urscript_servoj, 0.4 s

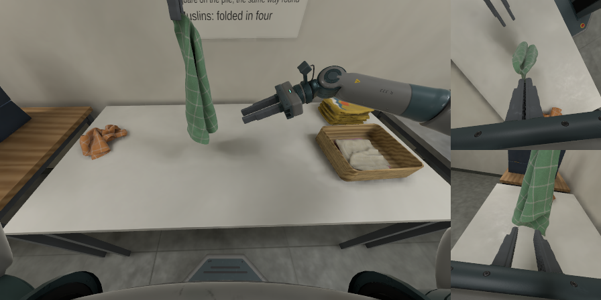R joints 91 53 -91 109 -40 42 -59, 573 -72 252, -1 90 -44, 100 1 0, 33. L joints 134 17 -103 67 128 -108 -62, 601 110 517, 0 0 -100, -92 39 0, 2. Torso joints 654. Base. Head 0 49. Camera 134 -1 576, 66 0 -75, 0 -100 0
servoj([1.5843, 0.9249, -1.5917, 1.8938, -0.6894, 0.7365, -1.0260]) # right
rq_move(190) # right
servoj([2.3444, 0.3022, -1.7983, 1.1629, 2.2413, -1.8778, -1.0903]) # left
rq_move(251) # left
set_torso([0.654])
set_base([0.000, 0.000, 0.0000])
set_head([-0.0007, 0.8503])

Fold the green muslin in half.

servoj([1.5496, 0.8880, -1.5527, 1.8555, -0.6452, 0.7749, -1.0847]) # right
servoj([2.3128, 0.2918, -1.7437, 1.1359, 2.1992, -1.9078, -1.4186]) # left
rq_move(254) # left
set_base([0.000, 0.000, 0.0002])
set_head([-0.0007, 0.8476])
